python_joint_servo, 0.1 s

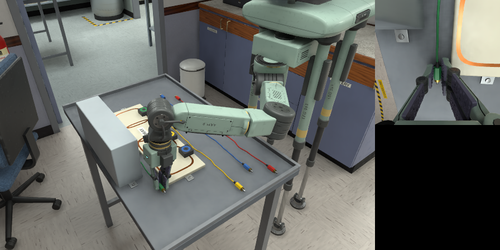R joints -43 98 78 75 88 99 65, 844 54 862, 9 -1 -100, -99 14 -9, 13. Torso joints 545. Base. Camera 1191 581 1531, -54 -61 -59, -74 67 -2
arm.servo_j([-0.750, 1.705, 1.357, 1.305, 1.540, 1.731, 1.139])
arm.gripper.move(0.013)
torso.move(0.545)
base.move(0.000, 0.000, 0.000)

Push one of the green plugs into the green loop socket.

arm.servo_j([-0.786, 1.766, 1.354, 1.344, 1.457, 1.778, 1.187])
arm.gripper.move(0.000)
